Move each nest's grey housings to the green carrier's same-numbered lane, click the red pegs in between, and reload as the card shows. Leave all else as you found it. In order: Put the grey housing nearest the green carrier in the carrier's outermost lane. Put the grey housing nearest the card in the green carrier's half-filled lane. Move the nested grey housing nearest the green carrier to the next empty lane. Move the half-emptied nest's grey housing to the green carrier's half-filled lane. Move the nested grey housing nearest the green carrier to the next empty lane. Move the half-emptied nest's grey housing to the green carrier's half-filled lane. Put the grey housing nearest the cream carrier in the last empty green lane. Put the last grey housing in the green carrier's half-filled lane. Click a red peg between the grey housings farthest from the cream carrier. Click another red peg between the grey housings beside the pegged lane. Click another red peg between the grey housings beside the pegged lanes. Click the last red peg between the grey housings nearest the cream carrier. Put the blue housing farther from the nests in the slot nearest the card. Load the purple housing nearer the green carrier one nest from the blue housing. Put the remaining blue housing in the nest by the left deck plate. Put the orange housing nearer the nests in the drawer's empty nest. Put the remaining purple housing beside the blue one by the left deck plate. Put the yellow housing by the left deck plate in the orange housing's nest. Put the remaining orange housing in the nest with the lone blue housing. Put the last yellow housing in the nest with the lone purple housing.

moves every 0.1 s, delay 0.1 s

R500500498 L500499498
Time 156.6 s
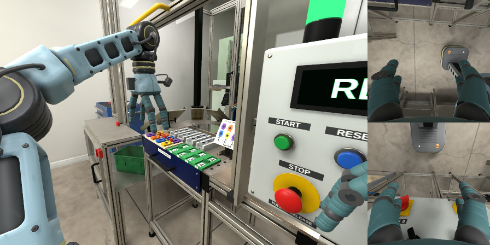C514 R553538278500600500433500574112t519434631i519566631m481566631r481434631e570507207 L471527360500600500567500426112t519566631i519434631m481434631r481566631e436510303 E548514

B500503501
B499509504
B497519509
R497499501 B495529514
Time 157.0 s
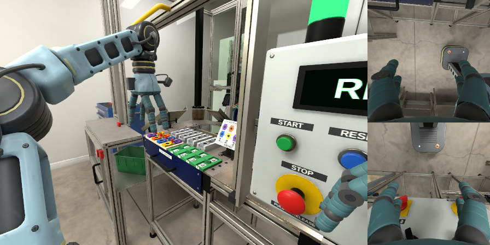C514 R553538278500600500433500574112t519434631i519566631m481566631r481434631e569507208 L471527360499600500567501426112t519566631i519434631m481434631r481566631e435510304 E548514

B494539518
B493546521
B492552524
B491557527
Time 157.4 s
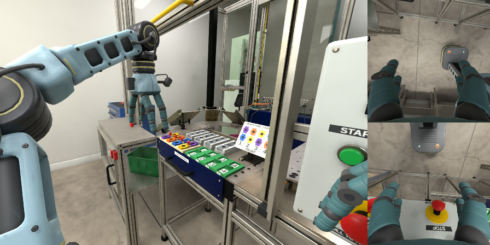C514 R553538278500600500433500574112t519434631i519566631m481566631r481434631e572507205 L471527360500600500567500426112t519566631i519434631m481434631r481566631e438510302 E548514

B491561528
B490563529
B490564529
B490563529
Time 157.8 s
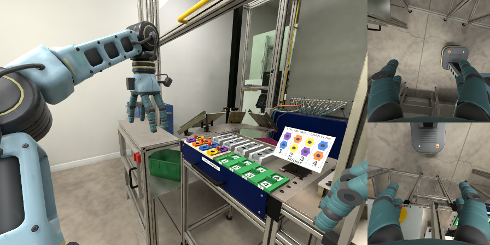C514 R553538278500600500433500574112t519434631i519566631m481566631r481434631e572507204 L471527360500600500567500426112t519566631i519434631m481434631r481566631e439510302 E548514

B491559528
B491554526
B493549522
B494542519
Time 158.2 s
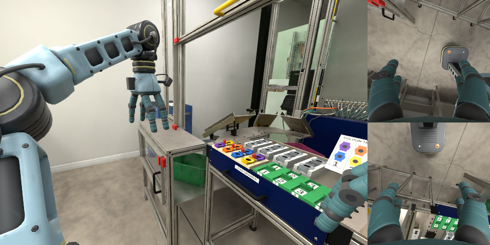C514 R553538278500600499433501574112t519434631i519566631m481566631r481434631e571507206 L472528360500600500567500426112t519566631i519434631m481434631r481566631e436509303 E548514

B495533515
B496523511
B498514507
B500506503
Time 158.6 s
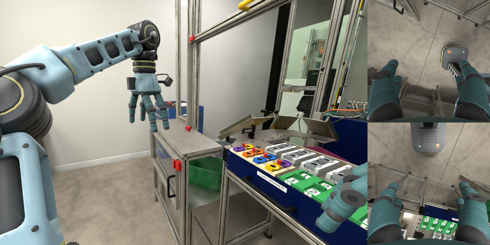C514 R553538277500600499433501574112t519434631i519566631m481566631r481434631e572507205 L472528360500600500567500426112t519566631i519434631m481434631r481566631e438509302 E548514

B505504502
B510507505
B517513509
B523519513
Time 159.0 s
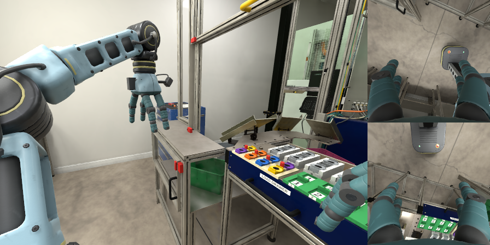C514 R553538278500600500433500574112t519434631i519566631m481566631r481434631e570507207 L472527360499600501567501426112t519566631i519434631m481434631r481566631e436510304 E548514

B529524516
B533528519
B538532521
B543535523
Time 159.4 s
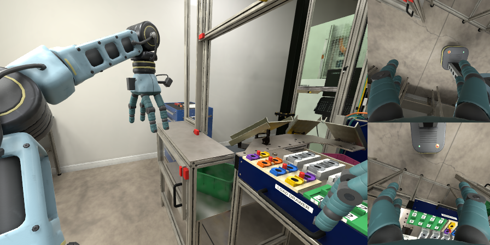C514 R553538278500600500433500574112t519434631i519566631m481566631r481434631e570507205 L472527360500600500567500426112t519566631i519434631m481434631r481566631e436510302 E548514

B547539526
B550542528
B553545530
B555546531
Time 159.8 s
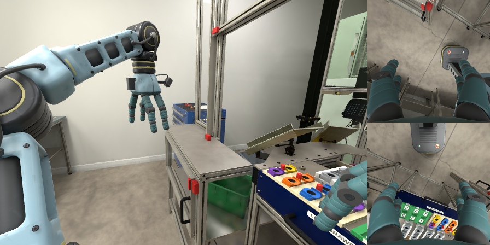C514 R553538278500600500433500574112t519434631i519566631m481566631r481434631e569507203 L472527360500600500567500426112t519566631i519434631m481434631r481566631e436510301 E548514

B557547531
B557548532
B557549532
B557548532
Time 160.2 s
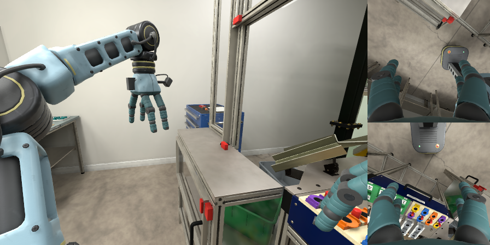C514 R553538278500600500433500574112t519434631i519566631m481566631r481434631e569507202 L471527360500600500567500426112t519566631i519434631m481434631r481566631e436510300 E548514

B556547531
B554545530
B551543528
B548540527
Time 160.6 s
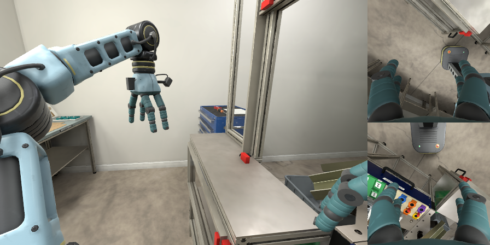C514 R553538278500600499433500574112t519434631i519566631m481566631r481434631e569507202 L471527360500600500567500426112t519566631i519434631m481434631r481566631e436509300 E548514

B544537525
B540533522
B535529519
B530525516
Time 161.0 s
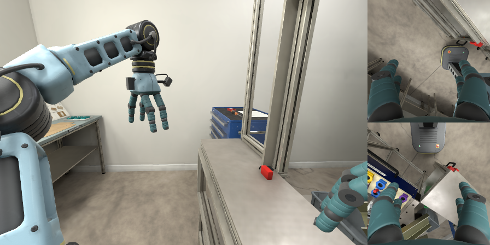C514 R553538277500600499433501574112t519434631i519566631m481566631r481434631e570507206 L471527360500600500567500426112t519566631i519434631m481434631r481566631e435509303 E548514

B524520514
B519515511
B513510507
hold
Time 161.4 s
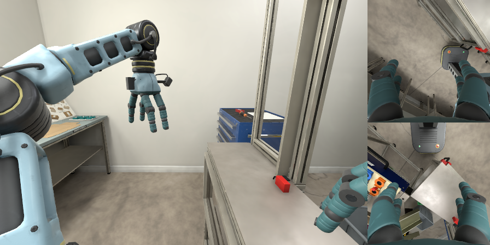C514 R553538277500600499433501574112t519434631i519566631m481566631r481434631e570507206 L471527360500600500567500426112t519566631i519434631m481434631r481566631e436509302 E548514

hold
hold
hold
hold
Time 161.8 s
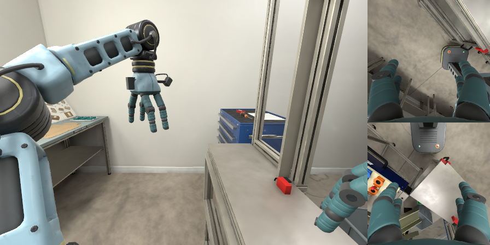C514 R553538278500600500433500574112t519434631i519566631m481566631r481434631e570507207 L471527360500600500567500426112t519566631i519434631m481434631r481566631e436510304 E548514

hold
E491503
E471511
E442522
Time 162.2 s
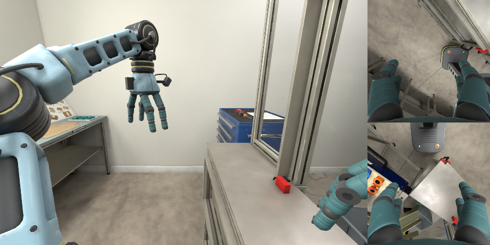C514 R552538278500600499433500574112t519434631i519566631m481566631r481434631e570507207 L471527360500600500568500426112t519566631i519434631m481434631r481566631e435509303 E548514

L500499498 E410534
E381545
E358553
E342559
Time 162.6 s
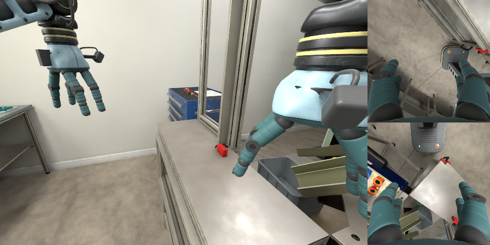C521 R535535292500600500413500550112t519434631i519566631m481566631r481434631e573504231 L432525345500600500587500450112t519566631i519434631m481434631r481566631e415507281 E530521

E335562
E336562
E346558
E365551
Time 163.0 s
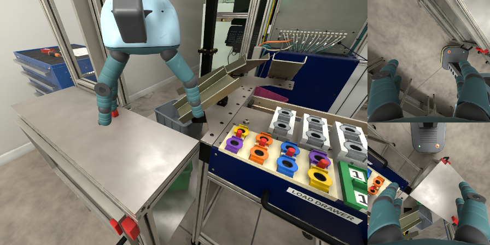C537 R480529301500600500403500477112t519434631i519566631m481566631r481434631e551498283 L369519270500600500597500523112t519566631i519434631m481434631r481566631e402501211 E487537

E391541
E423529
E456517
hold
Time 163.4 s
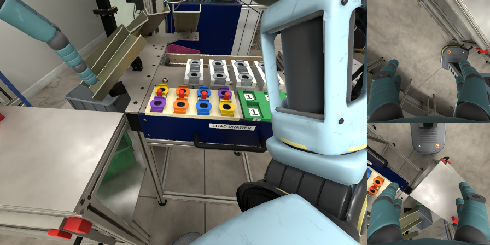C547 R451526288500600500422500437112t519434631i519566631m481566631r481434631e522495302 L364515211500600500577500563112t519566631i519434631m481434631r481566631e419497172 E461547

hold
hold
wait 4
L502498500
Re500497501 L502495500e500496500
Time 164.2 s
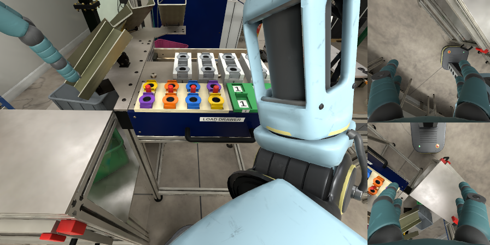C548 R448526286500600500425500434112t519434631i519566631m481566631r481434631e519494303 L365515205500600500575500567112t519566631i519434631m481434631r481566631e422497169 E458548

R502500500 L502492500e500493500
Re502491504 L502489500e500490500
Re502489505 L502487500e499487500
Re502487505 L501484500e499485500
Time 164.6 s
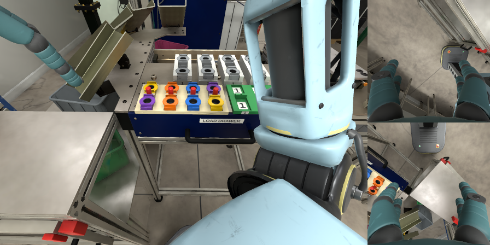C548 R448528286500600500425500434112t519434631i519566631m481566631r481434631e519495304 L366515205500600500575500567112t519566631i519434631m481434631r481566631e422497169 E458548

Re502484506 L501482500e499482500
Re502482507 L501479500e499480500
Re502480507 L502477500e500477500
Re502479508 L502474500e500475500
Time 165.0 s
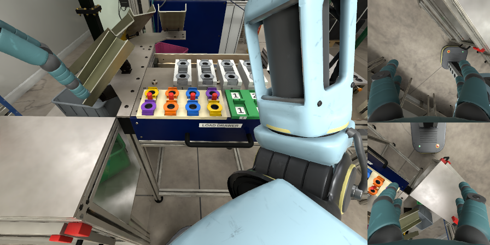C548 R448533286500600500425501434112t519434631i519566631m481566631r481434631e520496305 L365515205500600500575500567112t519566631i519434631m481434631r481566631e422498169 E458548

R502500500e502477508 L502473500e500473500
Re501476508 L502471500e500472500
Re501475507 L502470500e500471501
Re500475507 L502469499e499471502
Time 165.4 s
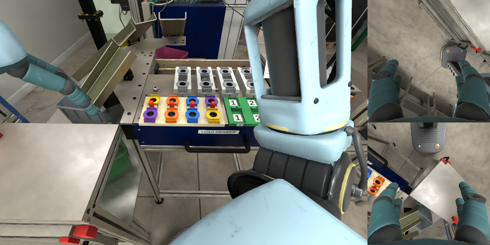C548 R448542286500600500425500434112t519434631i519566631m481566631r481434631e521497308 L365515205500600500575500567112t519566631i519434631m481434631r481566631e422498169 E458548

Re499476507 L502468500e499471502
Re499476507 L502467500e499471503
Re498476507 L501467500e499470503
Re497476506 L501467500e499470502
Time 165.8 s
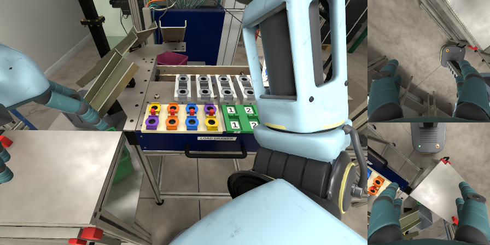C548 R448550286500600500425500434112t519434631i519566631m481566631r481434631e521499310 L366514205500600500575500567112t519566631i519434631m481434631r481566631e422498170 E458548

Re497475506 L502468500e499470501
Re496475506 L502469500e500470500
Re496475505 L502471500e500470499
Re495475505 L502472500e500470499
